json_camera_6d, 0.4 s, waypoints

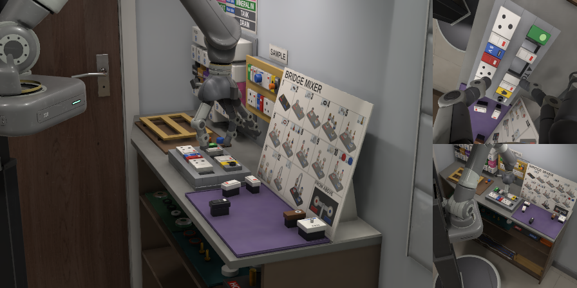R -1 -12 1824, -6 97 25, 73 -13 67, 59, tips 0 -41 176, 30 125 157, 0 41 179, -30 125 157. Base. Camera 633, 0 -95 -30
{"arm": {"position": [-0.001, -0.012, 1.824], "rotation": [-0.679, -0.222, 0.700, 0.731, -0.128, 0.670], "gripper": 0.059, "thumb": [0.000, -0.041, 0.176], "index": [0.030, 0.125, 0.157], "middle": [0.000, 0.041, 0.179], "ring": [-0.030, 0.125, 0.157]}, "base": [0.000, 0.000, 0.000]}

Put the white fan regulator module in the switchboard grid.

{"arm": {"position": [0.044, 0.015, 1.737], "rotation": [-0.975, -0.066, 0.212, 0.222, -0.247, 0.943], "gripper": 0.057, "thumb": [0.000, -0.042, 0.177], "index": [0.030, 0.124, 0.157], "middle": [0.000, 0.040, 0.179], "ring": [-0.030, 0.125, 0.156]}, "base": [0.000, 0.000, 0.000]}
